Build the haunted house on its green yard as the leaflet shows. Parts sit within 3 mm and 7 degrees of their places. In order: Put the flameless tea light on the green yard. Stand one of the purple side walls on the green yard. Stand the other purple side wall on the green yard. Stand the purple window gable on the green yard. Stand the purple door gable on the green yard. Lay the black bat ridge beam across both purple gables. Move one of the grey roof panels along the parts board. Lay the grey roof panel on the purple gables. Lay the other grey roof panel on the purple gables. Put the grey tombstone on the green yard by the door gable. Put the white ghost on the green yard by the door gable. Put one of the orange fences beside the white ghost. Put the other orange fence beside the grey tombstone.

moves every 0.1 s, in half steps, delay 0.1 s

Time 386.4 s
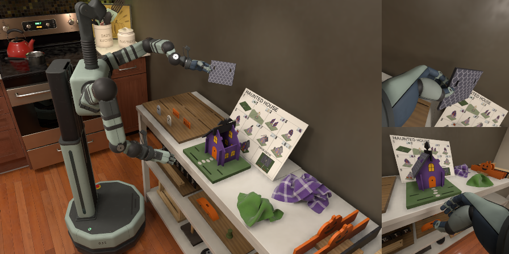C533 R485712524520571568595501470028t513519604i518559606m503560605r490560602e429619503 L537647630576517438442475422000t514467604i518453603m503455601r490445603e448636691

R497500497 B497471512
R498500501500500500500 B497465515
B497460517
B497455519
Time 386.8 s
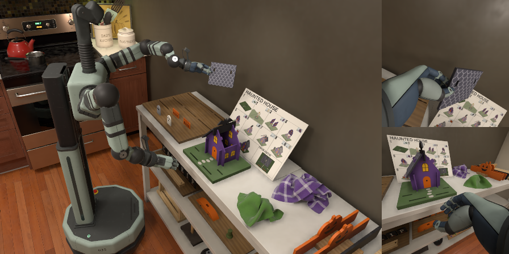C533 R488713514518571569597501474028t513519604i518559606m503560605r490560602e433619493 L536646622579517441445475420000t514467604i518453603m503455601r490445603e445636682

B496451520
B496446522
B495444523
B495442525
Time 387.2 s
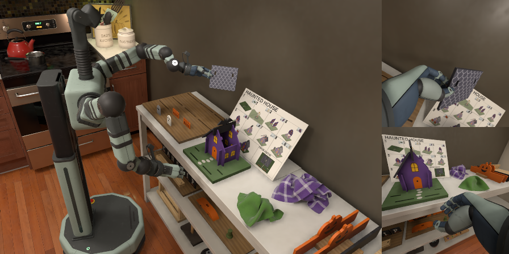C533 R496713498513570570598501481028t513519604i518559606m503560605r490560602e444619471 L537647609583517447451475416000t514467604i518453603m503455601r490445603e441636660

B495439526
B496437526
B496436526
B496435527
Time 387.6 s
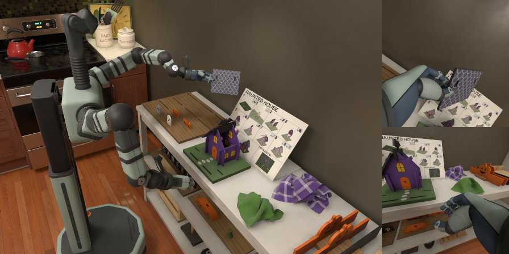C533 R505713483508570571599501488028t513519604i518559606m503560605r490560602e453619455 L538646597586517452457475413000t514467604i518453603m503455601r490445603e439636644

B495434528
B495435527
B495437526
B496439526
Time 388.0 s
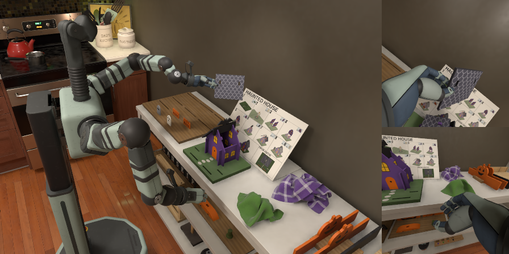C533 R517713466502570571600501496028t513519604i518559606m503560605r490560602e467619435 L540647582590517460464475410000t514467604i518453603m503455601r490445603e438636622

B496441525
B496444524
B496448522
R496496501 B496450521
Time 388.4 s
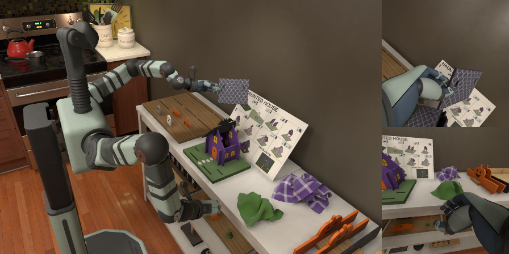C533 R529713453497570571600501503028t513519604i518559606m503560605r490560602e482619417 L544647570593517466471475408000t514467604i518453603m503455601r490445603e439636601

B496456518
B496460516
B497466514
B498471513
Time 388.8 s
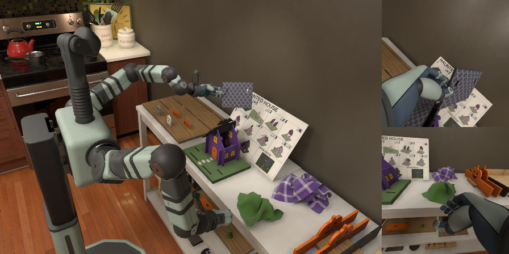C533 R538713442493570571600501508028t513519604i518559606m503560605r490560602e493619404 L546646560594517471476475406000t514467604i518453603m503455601r490445603e440636586

B498477510
B498482507
B499488505
hold
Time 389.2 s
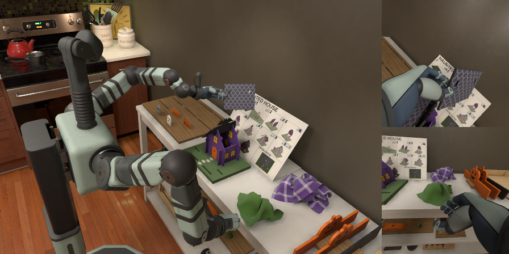C533 R543713438491570570599501511028t513519604i518559606m503560605r490560602e500618397 L548647556595517474478475406000t514467604i518453603m503455601r490445603e441636577

hold
hold
hold
hold
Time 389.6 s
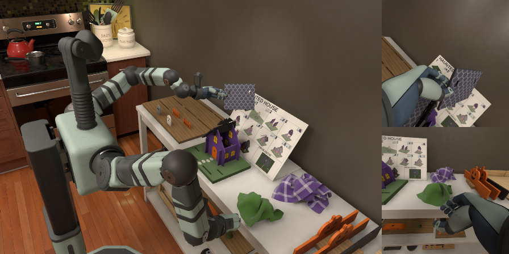C533 R543712438491571570599501511028t513519604i518559606m503560605r490560602e501618397 L548647557595517474479475406000t514467604i518453603m503455601r490445603e441636576

hold
hold
hold
hold
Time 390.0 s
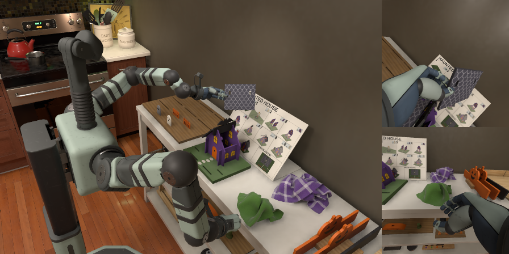C533 R543713438491570570599501511028t513519604i518559606m503560605r490560602e501619396 L548647556595517474479475406000t514467604i518453603m503455601r490445603e442636576

L496498501e504510501
Le511532503
Le514554506
Le516564504
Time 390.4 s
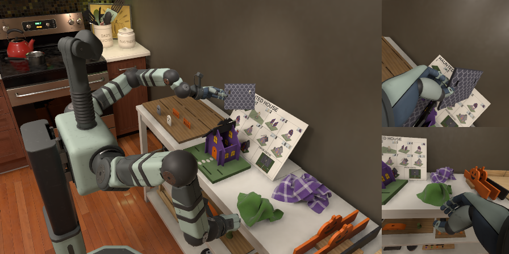C533 R543713438491570570599501511028t513519604i518559606m503560605r490560602e501619396 L548646556595517474479475406000t514467604i518453603m503455601r490445603e442638577

Le515562500
L494500502e516562498
Le515562494
Le516562489
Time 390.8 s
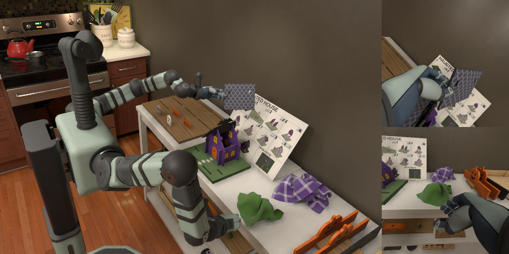C533 R543713438491570570599501511028t513519604i518559606m503560605r490560602e501619396 L548647556595517474479475405000t514467604i518453603m503455601r490445603e445651577

L496500501498500501500e516562483
Le515560479
Le512556478
Le510554478
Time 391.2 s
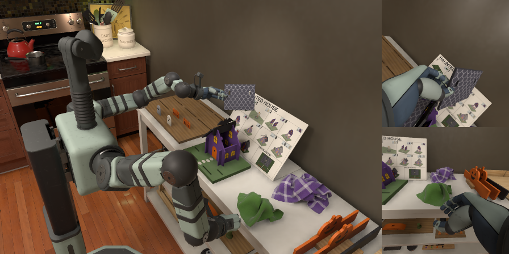C533 R543713438491570570599501511028t513519604i518559606m503560605r490560602e501619396 L548647556595518474479475406000t514467604i518453603m503455601r490445603e449664573

Le510550476
L496498501e507546475
L496504493498496499500
L494514481495492497500
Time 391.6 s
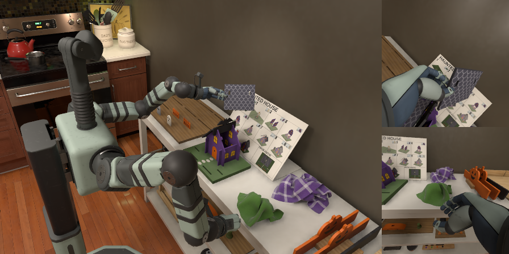C533 R543713438491570570599501511028t513519604i518559606m503560605r490560602e501619396 L548647556595518474479475406000t514467604i518453603m503455601r490445603e451675568

L497528459491486498500
L497546438485478498500
L499562423480472497500
L498576420479468498500
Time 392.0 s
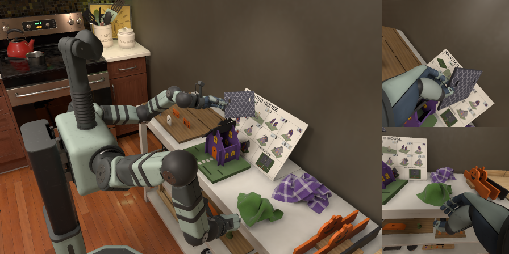C533 R543713438491570570599501511028t513519604i518559606m503560605r490560602e501619396 L548654546598514485490467406000t514467604i518453603m503455601r490445603e453679563

L496586428479468498500
L493594440479468498500
L490598457479468498500
L489598470481470499500
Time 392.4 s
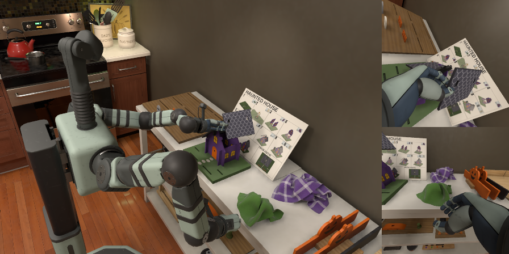C533 R543713438491570570599501511028t513519604i518559606m503560605r490560602e501619396 L549674532599512506511452413000t514467604i518453603m503455601r490445603e457682554

L489584482485476498500
L488562495489484499500
L488538503494492500500
L490520507
